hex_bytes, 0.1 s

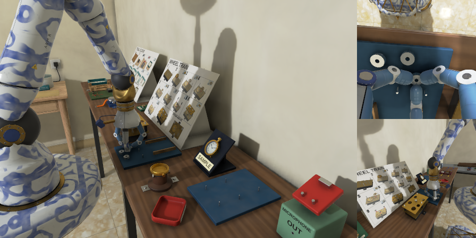R -177 426 756, 0 100 -1, -1 1 100, 13, tips 0 -14 133, 13 7 133, -13 7 133. Base. Camera 1303, 0 38 92, 100 1 0

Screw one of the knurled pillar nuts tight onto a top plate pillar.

7FF8037DD800800800FFF800800800800800800800800800800800800
